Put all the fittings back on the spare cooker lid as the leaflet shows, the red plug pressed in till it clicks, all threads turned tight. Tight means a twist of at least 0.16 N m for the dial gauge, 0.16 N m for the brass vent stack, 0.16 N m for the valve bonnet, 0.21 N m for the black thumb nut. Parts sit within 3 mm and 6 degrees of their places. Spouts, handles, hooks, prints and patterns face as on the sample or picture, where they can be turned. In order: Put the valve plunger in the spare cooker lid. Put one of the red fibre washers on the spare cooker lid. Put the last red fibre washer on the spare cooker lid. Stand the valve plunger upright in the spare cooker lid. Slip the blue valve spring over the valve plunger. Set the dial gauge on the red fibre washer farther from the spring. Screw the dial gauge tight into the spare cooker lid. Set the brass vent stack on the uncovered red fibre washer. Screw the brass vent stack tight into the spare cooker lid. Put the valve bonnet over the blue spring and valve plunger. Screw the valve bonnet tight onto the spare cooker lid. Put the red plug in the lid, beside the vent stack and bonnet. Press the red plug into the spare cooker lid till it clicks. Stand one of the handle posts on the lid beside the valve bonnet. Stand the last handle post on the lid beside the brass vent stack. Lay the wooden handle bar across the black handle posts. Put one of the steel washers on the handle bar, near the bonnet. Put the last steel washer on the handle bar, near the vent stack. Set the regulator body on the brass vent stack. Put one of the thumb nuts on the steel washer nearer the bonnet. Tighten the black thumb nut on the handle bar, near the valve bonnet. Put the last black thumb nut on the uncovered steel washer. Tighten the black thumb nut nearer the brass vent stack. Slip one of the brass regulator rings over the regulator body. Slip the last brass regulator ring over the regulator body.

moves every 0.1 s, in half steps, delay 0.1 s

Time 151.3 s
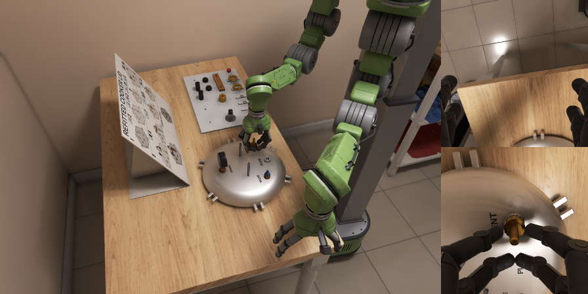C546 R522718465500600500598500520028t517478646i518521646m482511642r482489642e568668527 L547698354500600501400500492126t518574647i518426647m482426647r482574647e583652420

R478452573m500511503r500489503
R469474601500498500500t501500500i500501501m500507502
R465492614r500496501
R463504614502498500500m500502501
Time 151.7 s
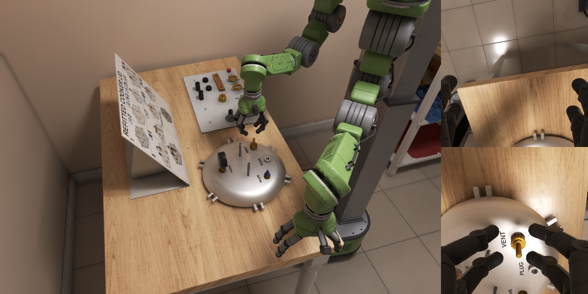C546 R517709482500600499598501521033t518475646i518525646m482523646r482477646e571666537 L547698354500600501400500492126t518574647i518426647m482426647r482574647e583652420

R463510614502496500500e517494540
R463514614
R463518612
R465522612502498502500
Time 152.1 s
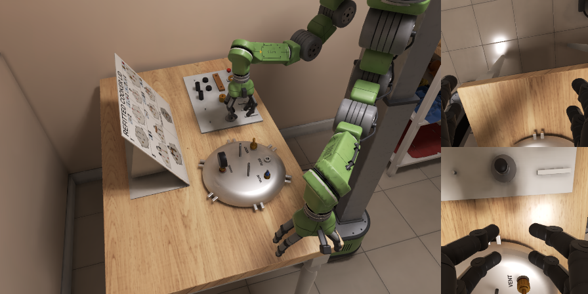C546 R508711506500600499597500523033t518475646i518525647m482525647r482475646e574665545 L547698354500600501400500493126t518574647i518426647m482426647r482574647e583652420

R465524614502496502500
R465528614502496500500
R465530612
R465530610502498502500
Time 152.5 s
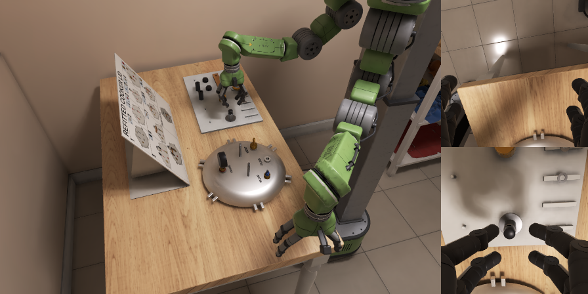C546 R501717530500600499597500525033t518475646i518525647m482525647r482475646e574666548 L547698354500600501400500492126t518574647i518426647m482426647r482574647e583652420

R469532603
R473532590
R481530566
R489526541500498500500
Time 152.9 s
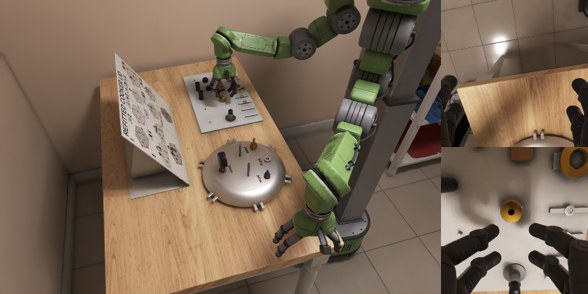C546 R494723550500600499597500525033t518475646i518525647m482525647r482475646e570668551 L547698354500600501400500492126t518574647i518426647m482426647r482574647e583652420

R495516519
R499504508502500502500
hold
hold
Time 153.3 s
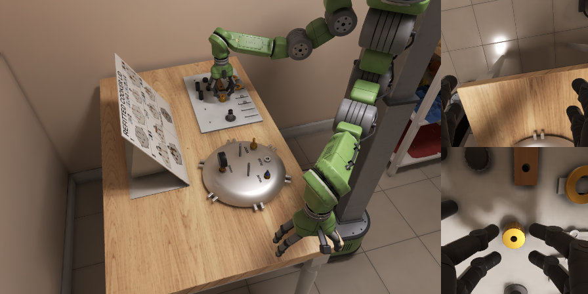C546 R493726554500600500597500526033t518475646i518525647m482525647r482475646e570669551 L547698354500600501400500492126t518574647i518426647m482426647r482574647e583652420

R500514500t500502500i500497500m500497500r500503500e498518500
R500528500t500504500i500494500m500495500r500505500e498520500
R500528500m500495500
R500522500t500504500m500496500r500504500
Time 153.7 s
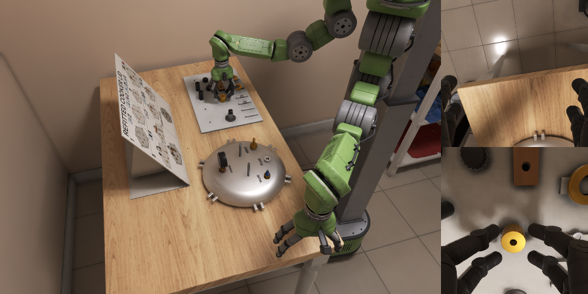C546 R492730554500600500597500526027t518478646i518521647m482522647r482478647e569672551 L547698354500600500400500492126t518574647i518426647m482426647r482574647e583653420

R502514502t500504499i500493498m500494498r500506498
R502504502t500513496i500481492m500481493r500519493
R502500502t500502500i500496499m500496499r500503499
Rt500498502i500506502m500505502r500496502
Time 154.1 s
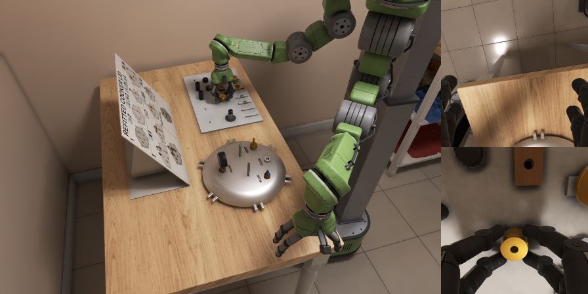C546 R492733554500600500597500526013t518484645i518513645m482514645r482486645e570672551 L547698354500600501400500492126t518574647i518426647m482426647r482574647e583653420

Rt500495502i500510503m500509503r500492503
Rt500499501i500502502m500503502r500497502
Rt500504498i500493498m500494498r500505498
Rt500502500i500499500m500499500r500502500
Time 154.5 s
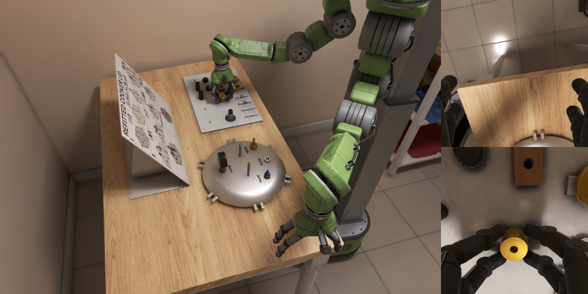C546 R492733554500600500597500526019t519482647i518518647m482518647r482482647e570672551 L547698354500600501400500492126t518574647i518426647m482426647r482574647e583653420

Rt500504500i500495500m500496500r500504500
Rm500498501r500502501
Rt500504500m500496500r500504500
Rt500502499i500496498m500496498r500504498
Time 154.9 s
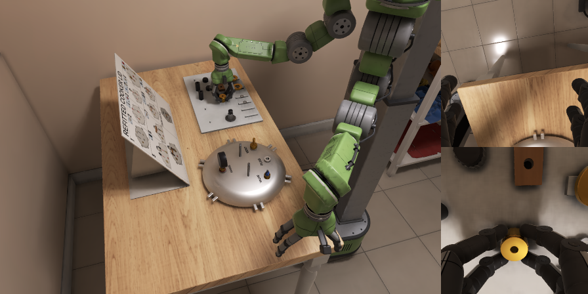C546 R492733554500600500597500526011t519486647i518513647m482514647r482486646e570672551 L547698354500600501400500492126t518574647i518426647m482426647r482574647e583653420

Rt500506497i500492496m500492496r500508496
hold
Rt500505498r500506498
Rm500494498r500506498
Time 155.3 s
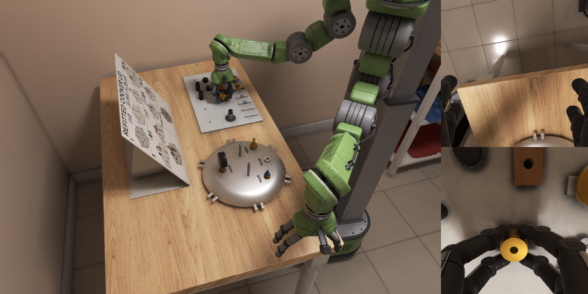C546 R493733554500600500597500526007t519488645i518511645m482511645r482488645e570672551 L547698354500600501400500492126t518574647i518426647m482426647r482574647e583653420

hold
hold
R502480498
R505460491
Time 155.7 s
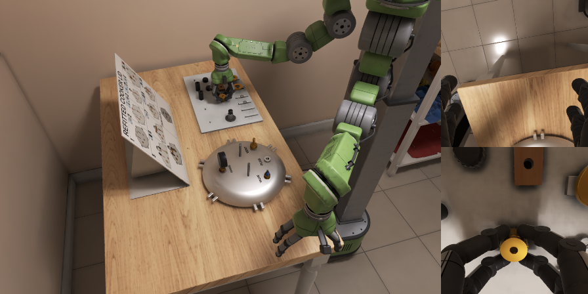C546 R493732553500600500597500526006t519488645i518511645m482511645r482488645e570672551 L547698354500600501400500492126t518574647i518426647m482426647r482574647e583653420

R514448465500496500500
R525444435500490500500
R531448411500470500500t500505498i500492497m500492497r500508497
R533456399500450498500i500491496m500491496r500509496
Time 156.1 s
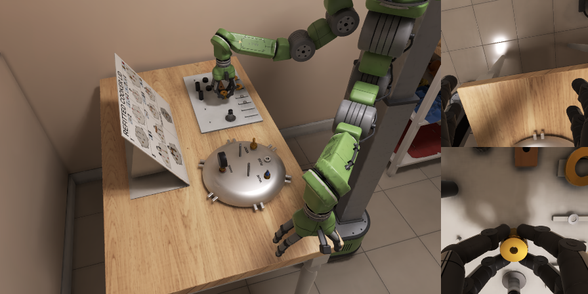C546 R496721543499600501595501532006t519488645i518511645m482511645r482488645e573668549 L547698354500600500400500492126t518574647i518426647m482426647r482574647e583653420

R536464394498428498500t500506497i500490496r500510496
R536468392498412498500i500491496
R537472390498404498500t499505498
R537474390498402500500
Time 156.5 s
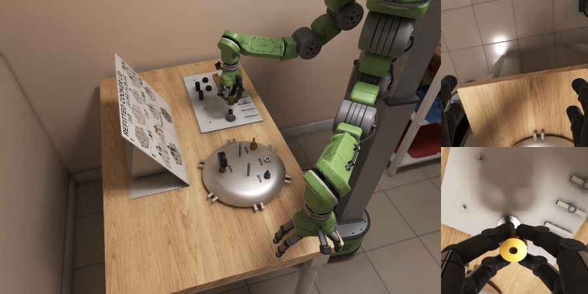C546 R503713520500600501563500578004t519490645i518510645m482510645r482489645e574664546 L547698354500600501400500492126t518574647i518426647m482426647r482574647e583653420

R537478390498400500500
R537480388500400498500
R539482387500402498500e479486461
R539484387498402498500
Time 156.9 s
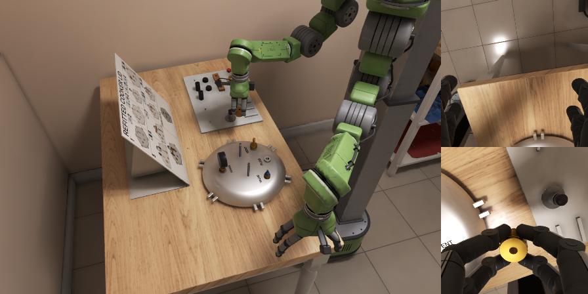C546 R511709495500600501493499600004t519489645i518510645m482510645r482489645e571660539 L547698354500600500400500492126t518574647i518426647m482426647r482574647e583653420

R537488388498400498500
R537488388498400500500
R539492387496402501500
R539494387496404499500
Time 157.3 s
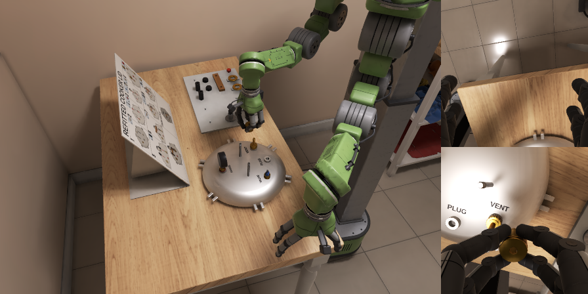C546 R519706470499600501428499569004t519489645i518509645m482510645r482489645e568655527 L547698354500600500400500493126t518574647i518426647m482426647r482574647e583653420

R539498386498416498500
R537504388498432500500
R535514396498454500500
R529522412496476501500
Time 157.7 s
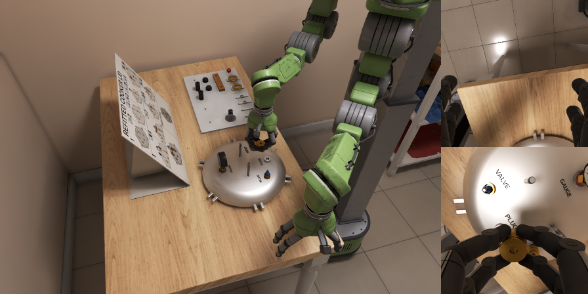C546 R527707446500600501402499519004t519489645i518509645m482510645r482489645e564651511 L547698354500600500400500492126t518574647i518426647m482426647r482574647e583653420

R520528440
R513528469
R506518489
R502504498498500500500
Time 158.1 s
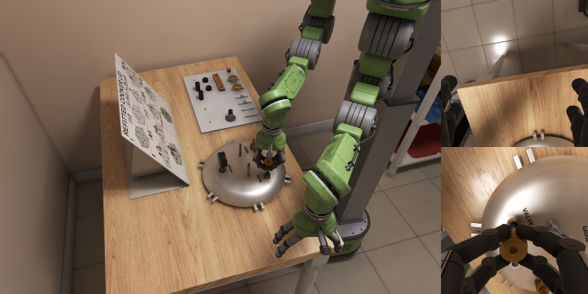C546 R531713434500600501401500513004t519489645i518509645m482510644r482489645e564652504 L547698354500600501400500492126t518574647i518426647m482426647r482574647e583653420

Rt500504499i500494498m500494498r500507498
Rt500502499i500496498m500496498r500505498
Rm500496499
R501500504i500495498r500506498
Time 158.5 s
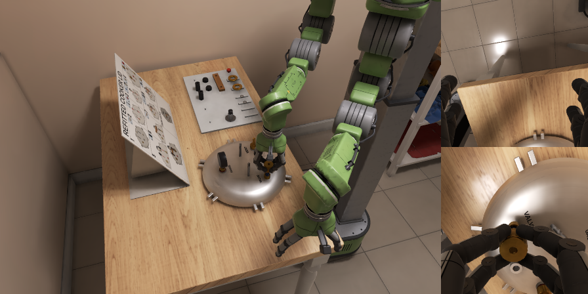C546 R531713434499600500401499513005t519489645i518510645m482510645r482488645e564652504 L547698354500600501400500492126t518574647i518426647m482426647r482574647e583653420

R501502504
R501504504
R502506502
R502508502
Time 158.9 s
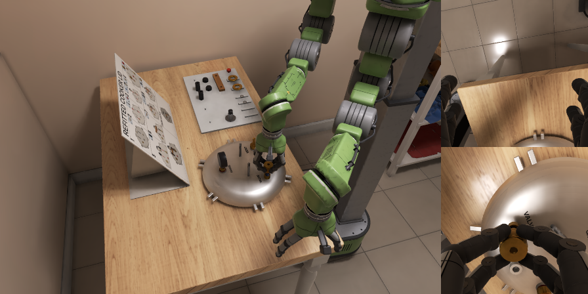C546 R531714434500600500401500513005t519489645i518510645m482511645r482488645e564652504 L547698354500600501400500492126t518574647i518426647m482426647r482574647e583653420

R500508502
R500508502
R502508502
R503508504
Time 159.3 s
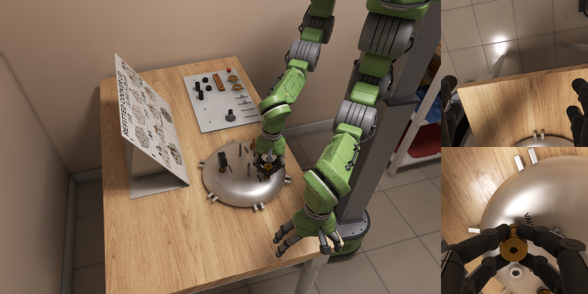C546 R531717434500600500401500513005t519489645i518510645m482511645r482488645e564653504 L547698354500600501400500492126t518574647i518426647m482426647r482574647e583653420

R501508504
R500508502
R502508502
R502508502
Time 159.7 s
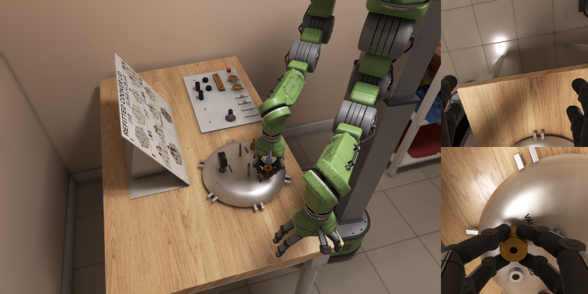C546 R531719434500600500401500513005t519489645i518510645m482511645r482488645e564654504 L547698354500600501400500492126t518574647i518426647m482426647r482574647e583653420

R502508502
R500508502
R501508504
R501508504
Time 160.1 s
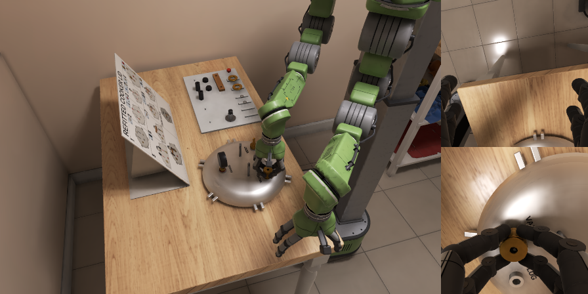C546 R531721434500600500401500513005t519489645i518510645m482511645r482488645e564655504 L547698354500600501400500492126t518574647i518426647m482426647r482574647e583653420

R502508502
hold
Rt499503499i500494498m500494498r500507497
Rt499504499i500492497m500492497r500508497
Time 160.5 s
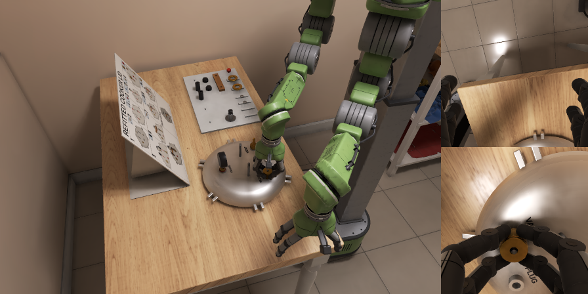C546 R531722434499600500401499513005t519489645i518510645m482511645r482489645e564655504 L547698354500600500400500492126t518574647i518426647m482426647r482574647e583653420

Rt499505498i500491496m500491496r500510496
R502500502500508500500
R502500502500548500500e498498498
R503498504500590500500
R503498504498610500500
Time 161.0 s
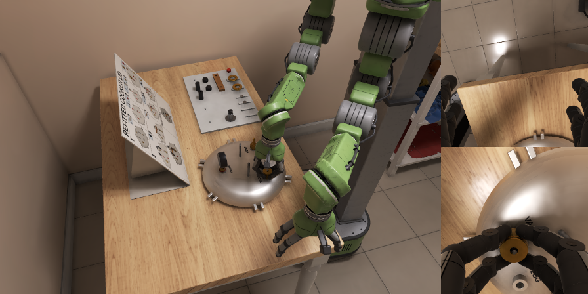C546 R531722434500600500407500537004t519490645i518509645m482510645r482489645e564656504 L547698354500600501400500492126t518574647i518426647m482426647r482574647e583653420

R502498502498614500500
R502498502500616500500
R502498502500616500500
R502498502500614500500
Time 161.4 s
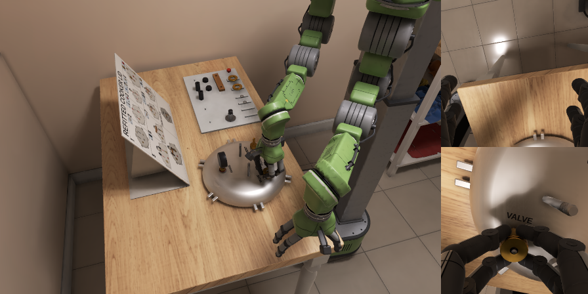C546 R531722434500600500467500595004t519489645i518510645m482510645r482490645e564659504 L547698354500600501400500492126t518574647i518426647m482426647r482574647e583653420

R502498502500614500500
R502498502498616500500
R502498502498616500500
R502498502500614500500
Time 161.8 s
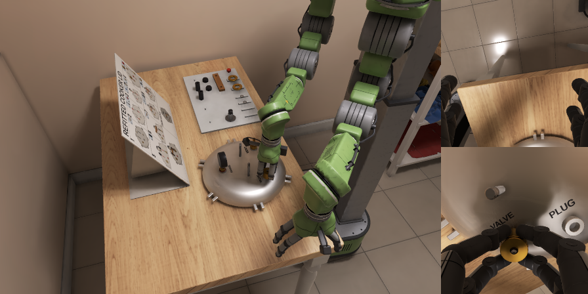C546 R531722434500600499551501586004t519489645i518509645m482510645r482490645e564663505 L547698354500600501400500492126t518574647i518426647m482426647r482574647e583653420

R502500500500614500500
R502500500500614500500
R502498500500616500500
R500498500500616500500
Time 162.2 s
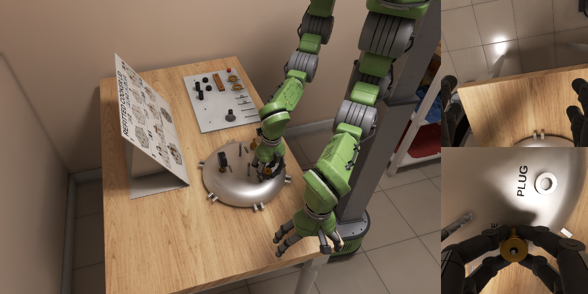C546 R531722434500600500598500517004t519489645i518509645m482510645r482490645e564665504 L547698354500600501400500492126t518574647i518426647m482426647r482574647e583653420

R500498500500614500500
R500498500500614500500
R500498502498616500500
R500498502498616500500
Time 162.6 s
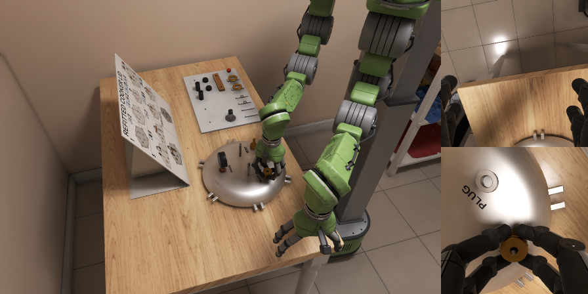C546 R531723434500600500577500436004t519489645i518509645m482510645r482490645e564667504 L547698354500600501400500492126t518574647i518426647m482426647r482574647e583653420

R500500502500616500500
R500500502500614500500
R500498502500614500500
R500498502498616500500
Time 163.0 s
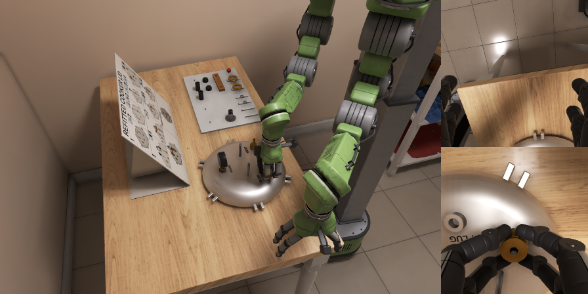C546 R531723434500600500501500400004t519489645i518509645m482510645r482490645e564669503 L547698354500600501400500492126t518574647i518426647m482426647r482574647e583653420

R500498502498616500500
R500498502498614500500
R500498502500606500500
R500498502500566500500
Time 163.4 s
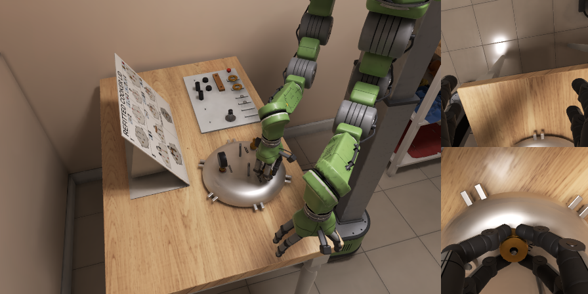C546 R531723434500600500425500434004t519489645i518509645m482510645r482490645e564670503 L547698354500600501400500492126t518574647i518426647m482426647r482574647e583653420

R500498502500524500500
Rt500504499i500494498m500494498r500507498
Rt500503499i500495498m500495498r500505498
Rr500506498
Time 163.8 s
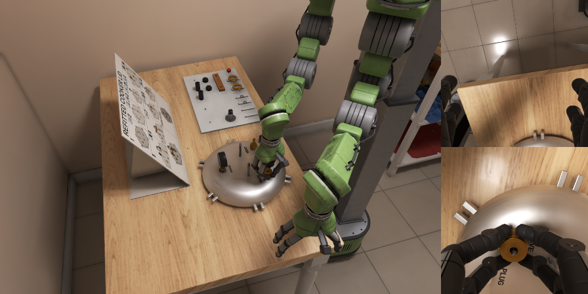C546 R531723434500600500413500450004t519489645i518509645m482510645r482489645e563670503 L547698354500600501400500492126t518574647i518426647m482426647r482574647e583653420

Rt499501499i500498499m500498499r500503498
R502498502498496500500t499496501i500504501m500504501r500497500
R502496502498494500500t499493501i500509501m500508501r500493501
R500496502500490500500t500492502i500509502m500509502r500492502
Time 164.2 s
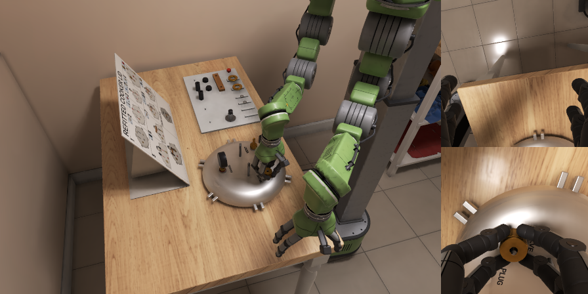C546 R531722434500600500415500448011t518486646i518513645m482513645r482486645e564670504 L547698354500600501400500492126t518574647i518426647m482426647r482574647e583653420

R502496502500480500500t500493501i500508501m500508501r500493501
R503498504500466500500t500497501i500503501m500503501r500496501
R503496504500436500500t500500499r500499500
R502494502500406500500t500501500
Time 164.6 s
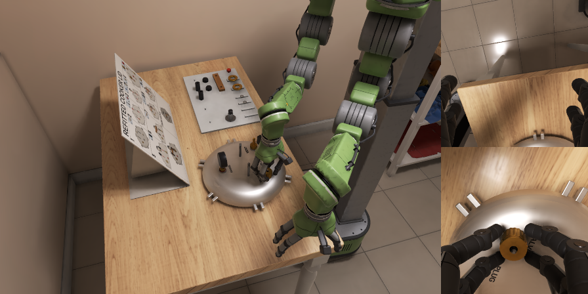C546 R531722434500600500433500426024t518480647i518520647m482520647r482480647e563670504 L547698354500600501400500492126t518574647i518426647m482426647r482574647e583653420

R502494502500392500500r500501500
R502494502500390500500
R500496502500390500500
R502498502500390502500
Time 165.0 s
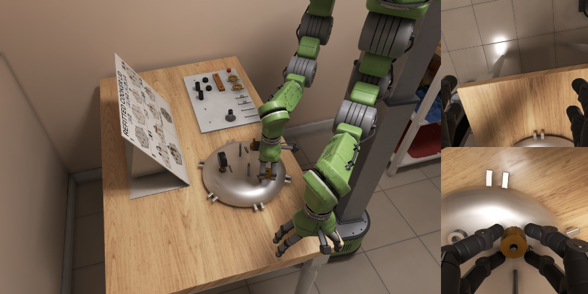C546 R531721434500600500509500400023t518481647i518519647m482519647r482481647e563668503 L547698354500600501400500492126t518574647i518426647m482426647r482574647e583653420

R503498504500390502500
R503498504500390500500
R501500504500390500500
R500498502500390500500
